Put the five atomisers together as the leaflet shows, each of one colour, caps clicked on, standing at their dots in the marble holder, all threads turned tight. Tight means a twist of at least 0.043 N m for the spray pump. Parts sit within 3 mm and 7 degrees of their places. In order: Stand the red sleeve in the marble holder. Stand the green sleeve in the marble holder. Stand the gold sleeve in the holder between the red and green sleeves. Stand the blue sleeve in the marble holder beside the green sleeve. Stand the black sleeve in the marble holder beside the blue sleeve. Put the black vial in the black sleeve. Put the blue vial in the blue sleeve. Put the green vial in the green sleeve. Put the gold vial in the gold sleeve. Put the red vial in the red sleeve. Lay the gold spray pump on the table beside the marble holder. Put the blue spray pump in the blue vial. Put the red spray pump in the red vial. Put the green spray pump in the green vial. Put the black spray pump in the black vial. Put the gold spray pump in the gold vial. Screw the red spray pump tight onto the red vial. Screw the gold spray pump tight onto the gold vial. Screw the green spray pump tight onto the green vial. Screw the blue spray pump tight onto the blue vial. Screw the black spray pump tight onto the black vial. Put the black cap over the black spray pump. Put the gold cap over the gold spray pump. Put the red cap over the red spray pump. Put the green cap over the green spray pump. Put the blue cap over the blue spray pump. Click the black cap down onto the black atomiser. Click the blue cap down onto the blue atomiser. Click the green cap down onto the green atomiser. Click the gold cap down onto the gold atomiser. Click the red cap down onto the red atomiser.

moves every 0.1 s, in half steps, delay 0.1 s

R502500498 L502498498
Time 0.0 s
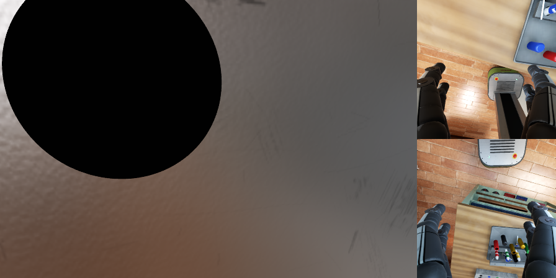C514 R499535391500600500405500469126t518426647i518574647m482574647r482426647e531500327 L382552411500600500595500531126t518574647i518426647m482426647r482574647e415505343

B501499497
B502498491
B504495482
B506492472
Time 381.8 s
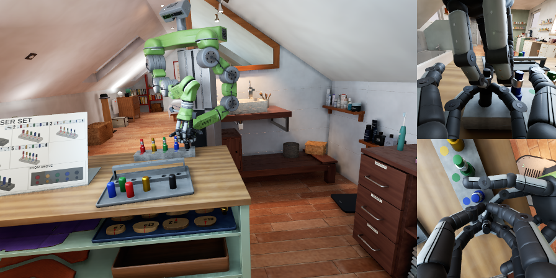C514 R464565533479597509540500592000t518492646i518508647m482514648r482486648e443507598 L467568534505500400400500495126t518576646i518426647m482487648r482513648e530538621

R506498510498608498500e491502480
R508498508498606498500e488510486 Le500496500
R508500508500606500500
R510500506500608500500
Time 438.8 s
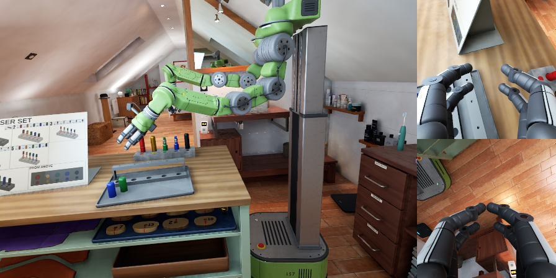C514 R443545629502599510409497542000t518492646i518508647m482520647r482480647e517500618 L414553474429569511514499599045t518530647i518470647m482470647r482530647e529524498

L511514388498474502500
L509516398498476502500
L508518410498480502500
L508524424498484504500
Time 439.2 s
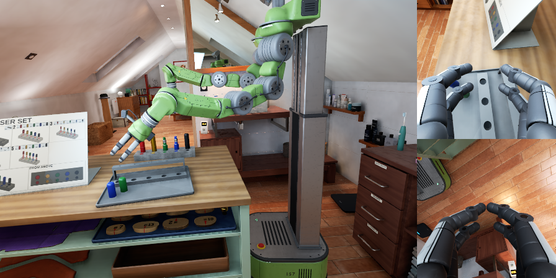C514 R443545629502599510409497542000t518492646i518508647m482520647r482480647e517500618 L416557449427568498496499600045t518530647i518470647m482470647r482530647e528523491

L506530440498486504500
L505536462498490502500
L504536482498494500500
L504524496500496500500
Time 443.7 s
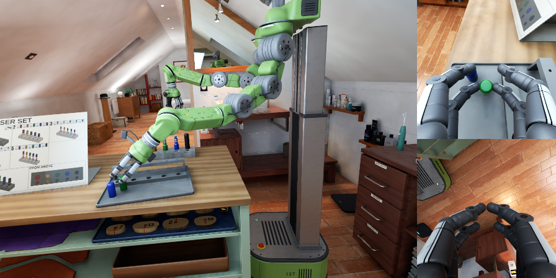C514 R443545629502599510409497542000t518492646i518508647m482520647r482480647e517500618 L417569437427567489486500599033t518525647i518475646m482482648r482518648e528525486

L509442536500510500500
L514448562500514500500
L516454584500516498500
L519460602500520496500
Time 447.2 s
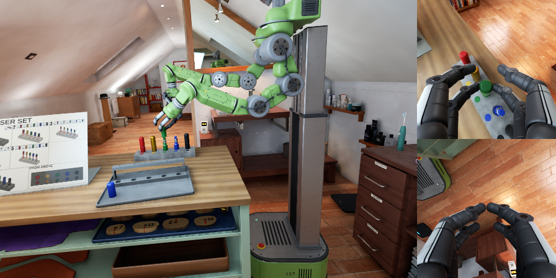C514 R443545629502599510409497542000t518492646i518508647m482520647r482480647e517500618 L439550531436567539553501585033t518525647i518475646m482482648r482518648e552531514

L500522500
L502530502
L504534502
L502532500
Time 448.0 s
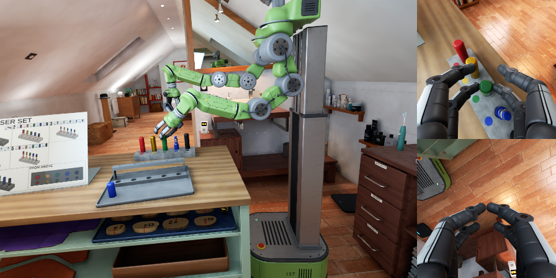C514 R443545629502599510409497542000t518492646i518508647m482520647r482480647e517500618 L439560531436567539553501585033t518525647i518475646m482482648r482518648e554534515

hold
Lm500507498r500493498
Lm500502499r500498499
Lt500501500i500499500m500499500r500501500
Lt500502500i500498500m500499500r500501500
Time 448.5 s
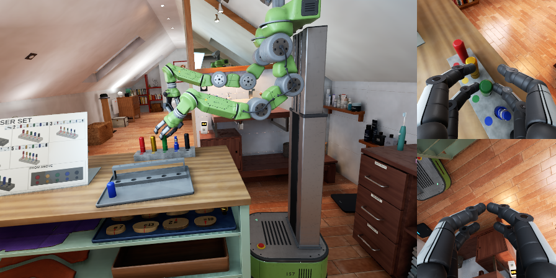C514 R443545629502599510409497542000t518492646i518508647m482520647r482480647e517500618 L439560531436567539553501585033t518525647i518475646m482481648r482518648e554534515

Lt500503500i500497500m500498500r500502500
Lt500503500i500497500m500498500r500502500
Lt500503500i500497500m500496500r500504500
Lt500501500i500499500m500494499r500506499
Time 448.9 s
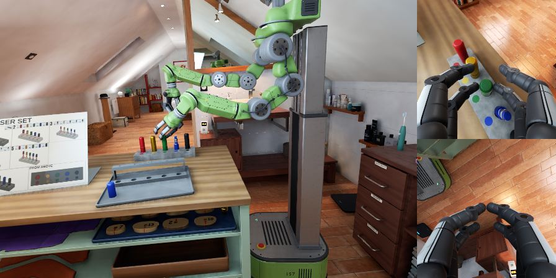C514 R443545629502599510409497542000t518492646i518508647m482520647r482480647e517500618 L439560531436567539553501585039t518528647i518473647m482479648r482520648e554534515

Lt500498500i500501500m500494499r500507499
Li500502500m500496499r500504499
L502496500
L502476500
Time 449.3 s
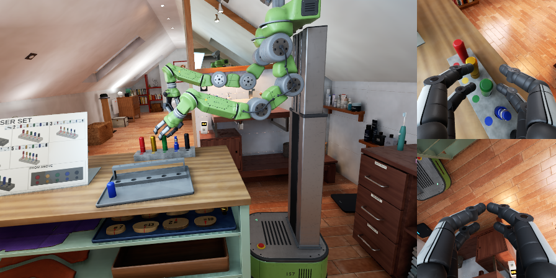C514 R443545629502599510409497542000t518492646i518508647m482520647r482480647e517500618 L439560531436567539553501585038t518527647i518473647m482474647r482526647e554534515

L500456496500498500500
L495452472500494500500
L489458444500488498500
L480472418500482496500
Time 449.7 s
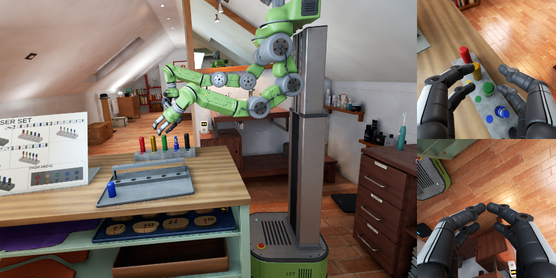C514 R443545629502599510409497542000t518492646i518508647m482520647r482480647e517500618 L438553529436567538551501586037t518526647i518473647m482473647r482526647e552532514

L475488401498478496500
L471498387498474496500
L471506379498470496500
L471510379498468498500
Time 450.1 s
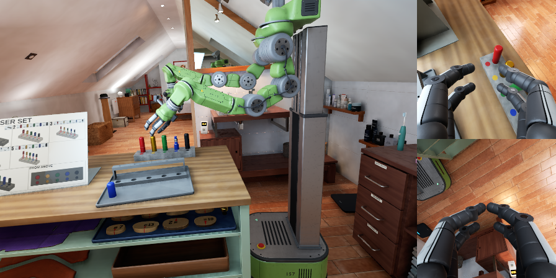C514 R443545629502599510409497542000t518492646i518508647m482520647r482480647e517500618 L431550504432569525534500594037t518526647i518473647m482473647r482526647e544528508

L471510379498466498500
L469510379498466500500
L469510379498466502500
L469512381498466502500
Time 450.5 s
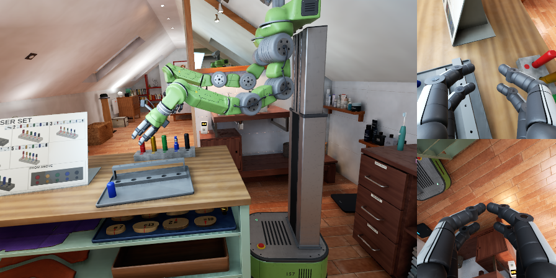C514 R443545629502599510409497542000t518492646i518508647m482520647r482480647e517500618 L425552480429570510514500599037t518526647i518473647m482473647r482526647e539526502

L469512381498468502500
L471512385498470502500
L473512391498470504500
L475514401498474504500
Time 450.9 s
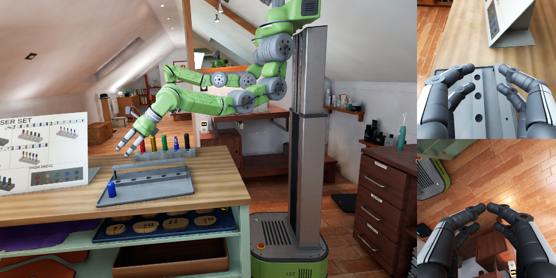C514 R443545629502599510409497542000t518492646i518508647m482520647r482480647e517500618 L418555454429570494491500600037t518526647i518473647m482473647r482527647e530522494

L478518413498478504500
L482524426498482504500
L486528440498484504500
L491534462498488504500
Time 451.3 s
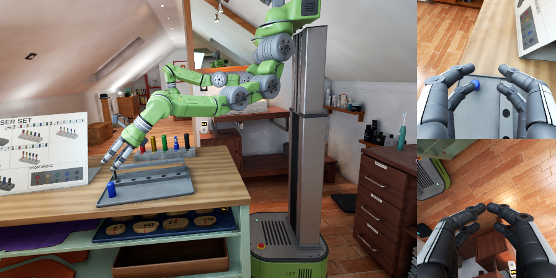C514 R443545629502599510409497542000t518492646i518508647m482520647r482480647e517500618 L412560432429568481473499596037t518526647i518473647m482473647r482527647e522516484

L496538482498492502500
L500524496
hold
hold
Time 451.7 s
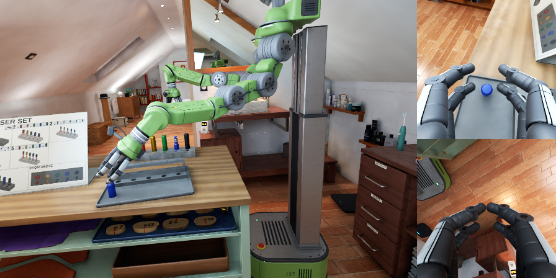C514 R443545629502599510409497542000t518492646i518508647m482520647r482480647e517500618 L410566427429567477469499595037t518526647i518473647m482473647r482527647e520517483

hold
L502500502
L502508502
L502522504498500500500
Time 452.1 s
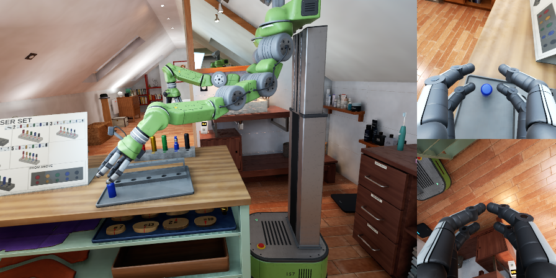C514 R443545629502599510409497542000t518492646i518508647m482520647r482480647e517500618 L410567427429567477469500595037t518526647i518473647m482473647r482527647e520517483

L502530504
L502526504
L504516502
hold
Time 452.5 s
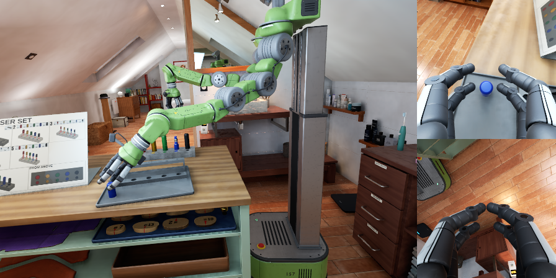C514 R443545629502599510409497542000t518492646i518508647m482520647r482480647e517500618 L410573428429567477469500595037t518526647i518473647m482473647r482527647e520518483

L504500502
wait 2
L502496502
hold
L502494504
hold
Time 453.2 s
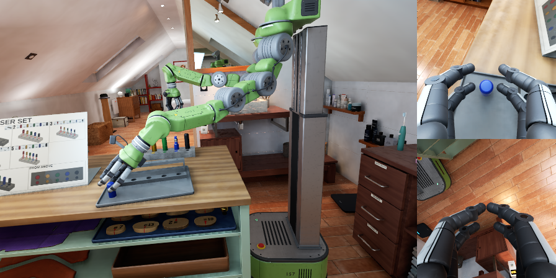C514 R443545629502599510409497542000t518492646i518508647m482520647r482480647e517500618 L410574428429567476469500595037t518526647i518473647m482473647r482527647e520518483

hold
hold
Lm500505502r500495502
Lm500508500r500493500
Lm500508500r500492500
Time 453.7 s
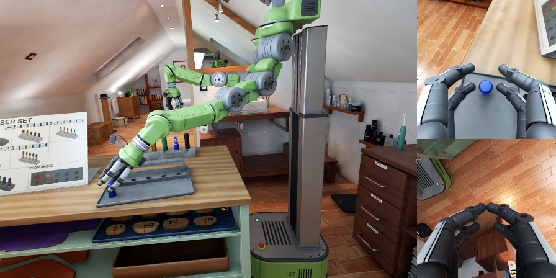C514 R443545629502599510409497542000t518492646i518508647m482520647r482480647e517500618 L410573428429567476469500595037t518526647i518473647m482475648r482525648e520518483

Lm500510498r500490498
Lm500510498r500491498
Lm500510498r500491498
Lm500510497r500490498
hold
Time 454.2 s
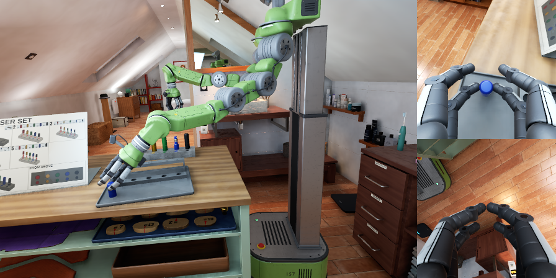C514 R443545629502599510409497542000t518492646i518508647m482520647r482480647e517500618 L410573428429567476469500595037t518526647i518473647m482482648r482518647e520518483

hold
L504478502
L504458504500502500500
L508446518500506500500e508502508
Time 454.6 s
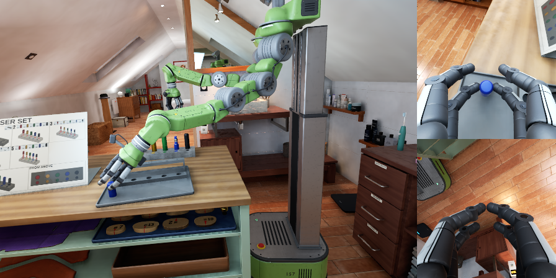C514 R443545629502599510409497542000t518492646i518508647m482520647r482480647e517500618 L410572428429567476469500595037t518526647i518473647m482483648r482518648e520518483

L515444538500512498500
L522450563500518496500
L528456583500522494500
L535462599502528494500
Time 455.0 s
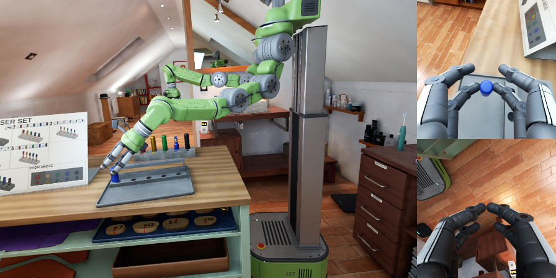C514 R443545629502599511409497542000t518492646i518508647m482520647r482480647e517500618 L414560438429568484478501598037t518526647i518473647m482483647r482518648e526521489

L537466611502532494500
L541470615500534496500
L541472617502536496500
L541474617502538496500
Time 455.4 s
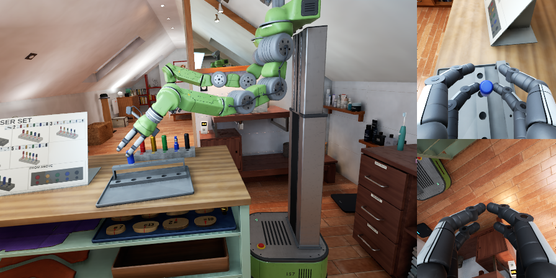C514 R443545629502599510409497542000t518492646i518508647m482520647r482480647e517500618 L421554458429571497498502600037t518526647i518473647m482483647r482518648e533523495

L543476619502538498500
L545476619502538500500
L545474617502538500500
L545474617504538502500e527506525
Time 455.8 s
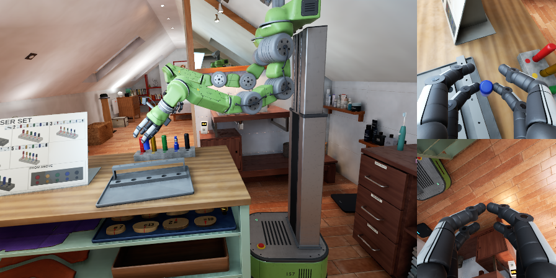C514 R443545629502599510409497542000t518492646i518508647m482520647r482480647e517500618 L430549484432571516525501597037t518526647i518473647m482483647r482518648e542525503

L545476615504536502500e525508523
L543480607504534502500e523504521
L539482601504530504500e523504521
L536488593504526504500e523506519
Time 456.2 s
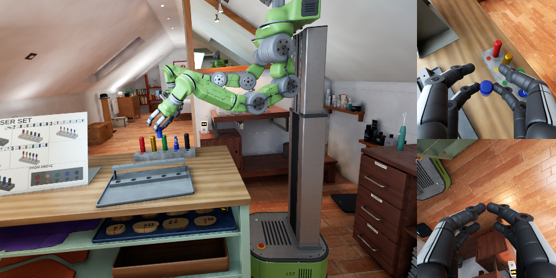C514 R443545629502599510409497542000t518492646i518508647m482520647r482480647e517500618 L441543511438570536551501586037t518526647i518474647m482483647r482518648e550527510

L534494583504524504500
L530504569502520502500
L525514557502516502500
L517524538502510502500
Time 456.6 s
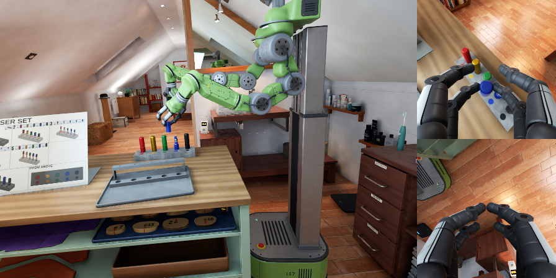C514 R443545629502599510409497542000t518492646i518508647m482520647r482480647e517500618 L447543528443568546563501577037t518526647i518474647m482483647r482518648e555528513

L509530520502506502500
L504522506
hold
L504500500
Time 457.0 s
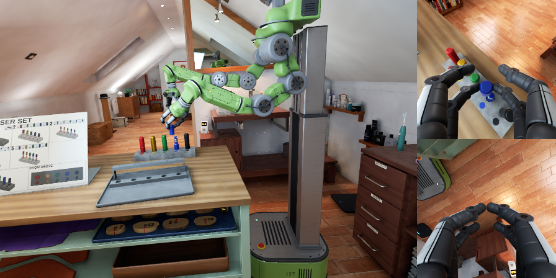C514 R443545629502599510409497542000t518492646i518508647m482520647r482480647e517500618 L449548532444567549566501575037t518526647i518474647m482483647r482518648e557530514

hold
L504498502
L516500506
L528504507
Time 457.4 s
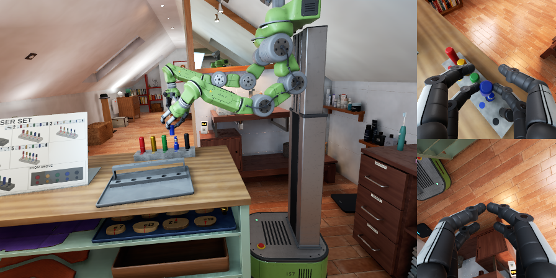C514 R443545629502599510409497542000t518492646i518508647m482520647r482480647e517500618 L449548532444567549566501575037t518526647i518473647m482483647r482518648e558530514

L522506505
L510506504
L502508502
L500514500
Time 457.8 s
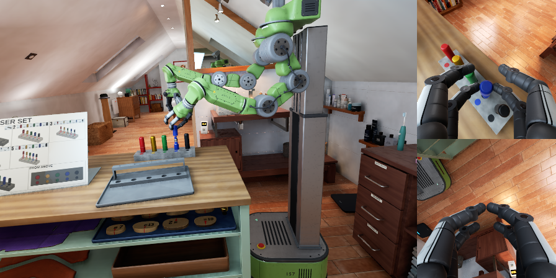C514 R443545629502599510409497542000t518492646i518508647m482520647r482480647e517500618 L453549533444567549566501575037t518526647i518474647m482483647r482518648e561531515

L502524500
L502530500
L502534500
L502532500
